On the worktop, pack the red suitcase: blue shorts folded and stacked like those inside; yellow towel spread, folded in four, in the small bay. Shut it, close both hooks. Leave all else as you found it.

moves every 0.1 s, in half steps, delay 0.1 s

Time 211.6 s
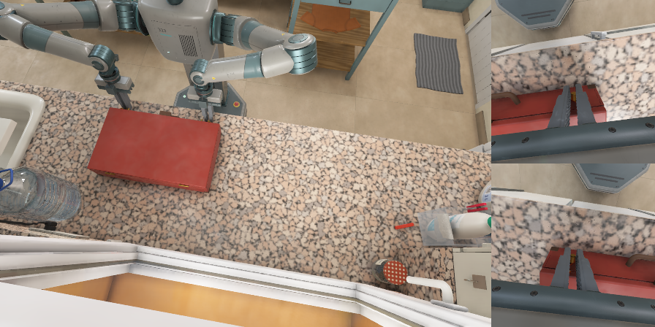C572 R375754396495598483599502483012e299668430 L465755381499598482599498484011e546662392

R519498498e507496492 L480496505
R517500499 L478498506
R515502500 L478500506
R515504500 L480502505
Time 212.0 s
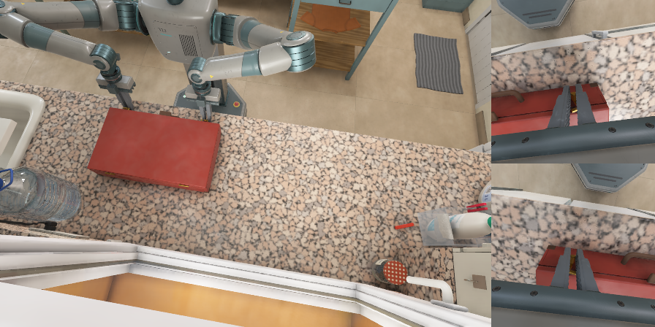C572 R377753395495598483599502483012e301666429 L463753381498598482599499484011e544660391

R517504499 L480504505
R515506500 L480504505
R513506500 L483506506
L486506504
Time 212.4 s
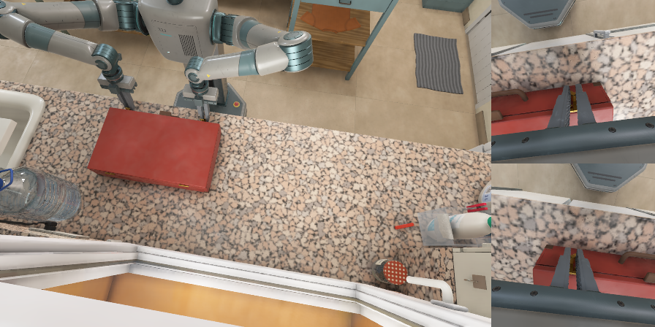C572 R378753395495598482599502483012e302666428 L461753382499598482599498484012e542660391

hold
hold
R515504500 L485504505
R515502500
R517502499 L483502506
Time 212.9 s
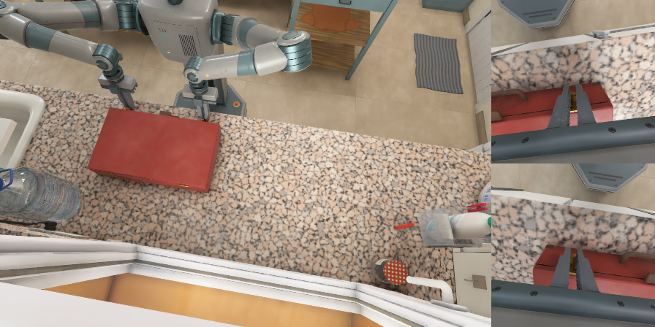C572 R378753395494598483598503483012e303665427 L461753382500598481599497485011e541659390

R520500500 L480502505
hold
hold
R512500501500496491490 L489500505502504508490
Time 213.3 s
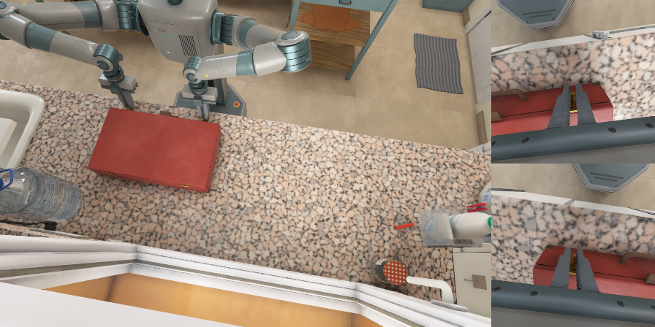C572 R378753395493598483598504482012e303665427 L461753382501598482599497485011e540659390

R505500502500496491518 L495500504502504508518
R503500501 L497500503
hold
hold
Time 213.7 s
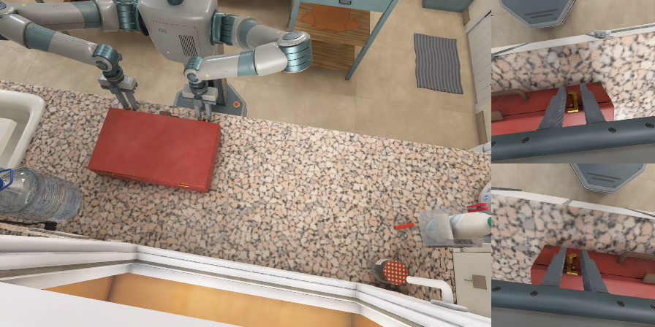C572 R378753395496599483599501484030e301666428 L460753382498598482599499484029e542660391

R500496504 L502498504
R501490506 L503492505
R502482510502500499520 L502482510504500498520
R500466515504500500500e499482516 L504466514
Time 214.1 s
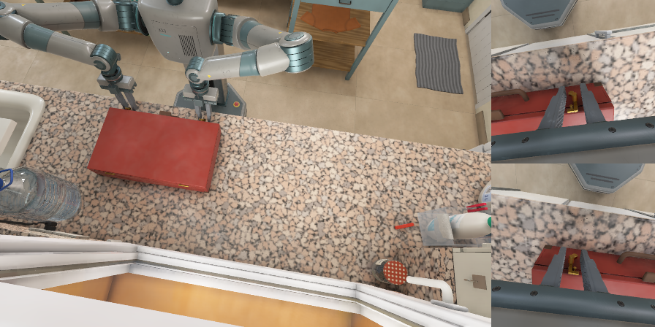C572 R378752395497599483599500484030e301666429 L461753382497598483599500484029e543660391

R498448519506500499540e496476526 L508448516506500499539
R490430520506500499530e489474538 L516430517506500499500
R479418521506500499540e480478547 L528418513506500499531
R467412520506500499500e472484555 L537412509506500499500
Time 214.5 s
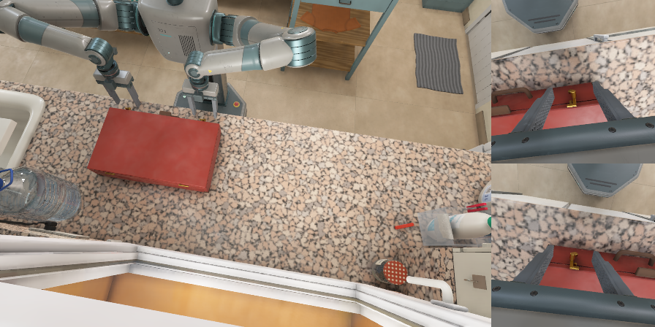C572 R378745398498599486599500484080e300663433 L462745384498599486599500484080e546657395

R458414519506500499519e470488555 L545414506506500499519
R459424517506500499500e472494550 L544424504506500499500
R463438515506500499500 L539438504
R474456510 L529456502504500498500
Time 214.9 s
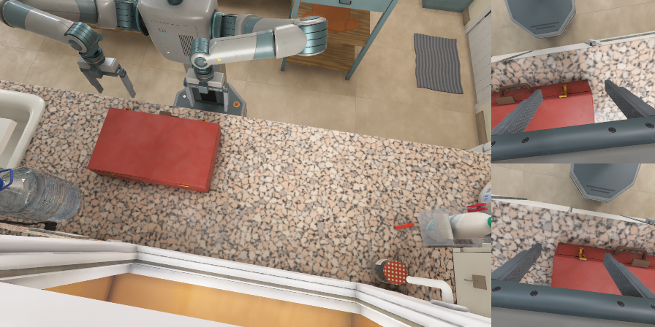C572 R371729401499599490599500484128e294660444 L470729385498599490599501483128e556656405

R481470507 L520472500
L511484499
hold
hold
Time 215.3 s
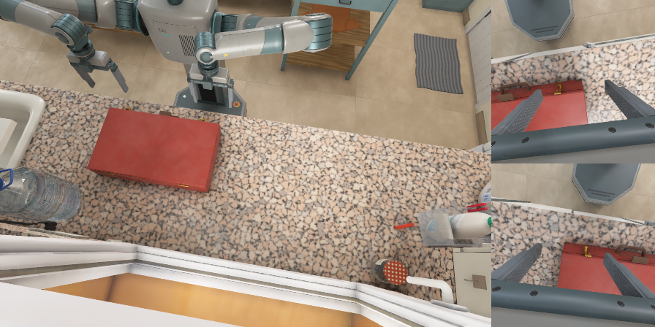C572 R368724402499600491599500484128e293660447 L473725385498600491599500483128e558656406

hold
R495474509502500499500 L507474506502500499500
R489450514506500499500 L514450507506500499500
R484432518508500498500e502482519 L518432511508500498500e505484520
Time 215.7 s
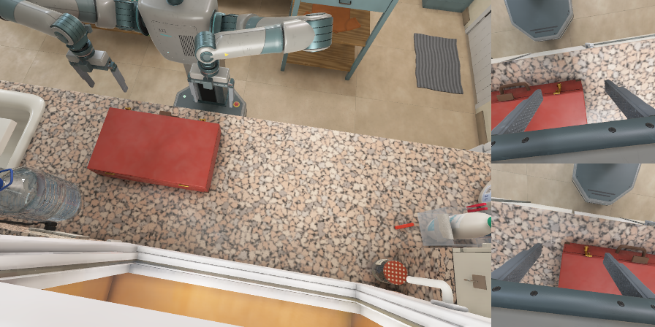C572 R367722402499600492599500484128e293660448 L474722385498600492599500483128e558656408

R485428520508500498500e504480518 L521428512510500498500e502482519
R485428520508500498500e506480517 L522428510510500498500e499482518
R486432517511500499500e506484513 L519432509508500498500
R490452511 L514452507506500499500
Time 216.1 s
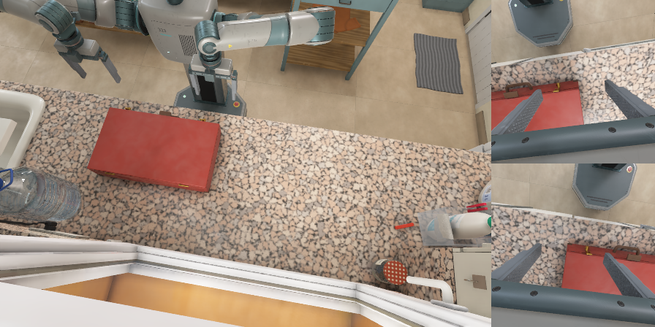C572 R364710405500600497599500484128e293656451 L477710387499600497599500483128e559653411

R494474507
hold
hold
hold
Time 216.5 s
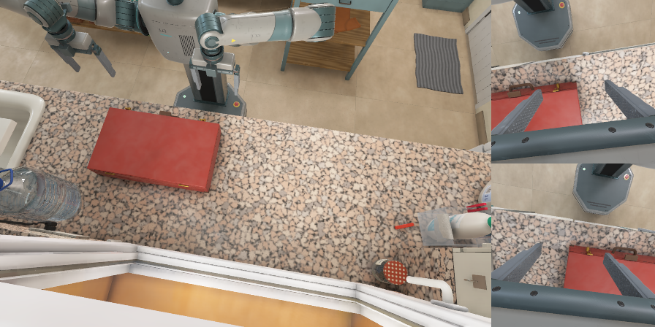C572 R363705406500600500599500484128e294655452 L479706387499600500599501483128e559652412

hold
hold
hold
hold
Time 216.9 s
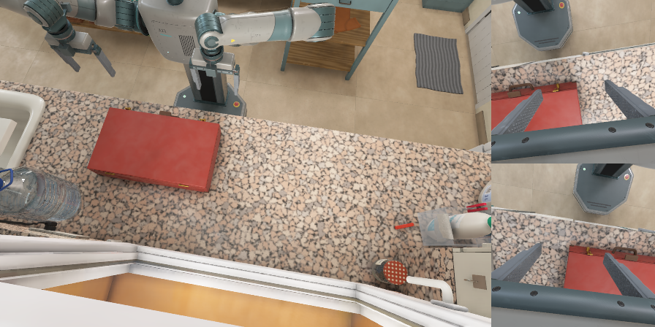C572 R363705406500600500599500484128e294655452 L479706387500600500599500483128e559652412

hold
hold
hold
hold
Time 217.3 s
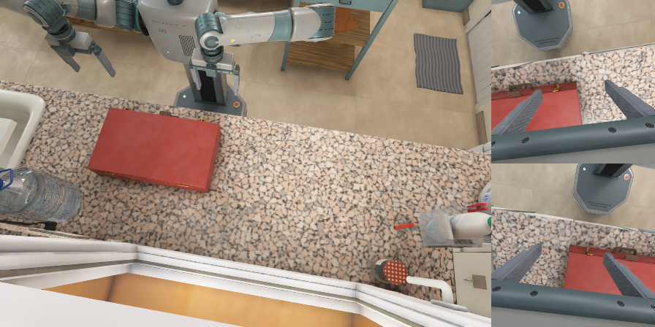C572 R363705406500600500599500484128e294655452 L479706387500600500599500483128e559652412

done
